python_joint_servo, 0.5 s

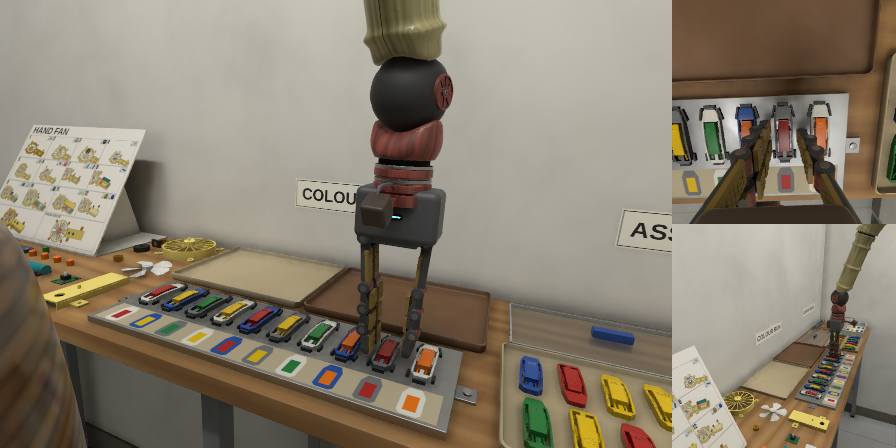R joints 19 24 39 97 1 20 -20, 498 -158 37, 0 0 -100, 0 -100 0, 32. Torso joints 292. Base. Camera 85 -257 267, 90 38 -22, 40 -92 4
arm.servo_j([0.330, 0.424, 0.675, 1.696, 0.012, 0.346, -0.344])
arm.gripper.move(0.032)
torso.move(0.292)
base.move(0.000, 0.000, 0.000)

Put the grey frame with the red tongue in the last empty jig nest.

arm.servo_j([0.255, 0.316, 0.648, 1.767, -0.010, 0.409, -0.247])
arm.gripper.move(0.072)
